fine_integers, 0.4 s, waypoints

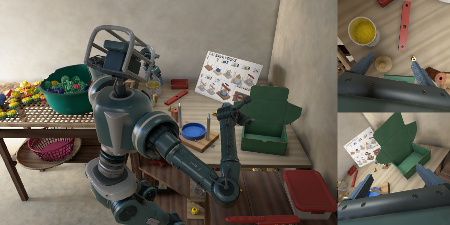R 465 -261 293, 82 33 -48, 21 -94 -28, 110. L 484 460 180, 33 6 -94, 12 -99 -2, 95. Base. Camera -399 -959 986, 48 70 -53, 81 -58 -4
46453,-26125,29264,-24293,-704,-13598,11000,48402,45985,18039,-30503,-1817,-5178,9483,0,0,0

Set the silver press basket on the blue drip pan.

46466,-26125,29258,-24296,-703,-13598,11000,52291,59213,11375,-28995,-7577,-5443,10790,-3,6,1
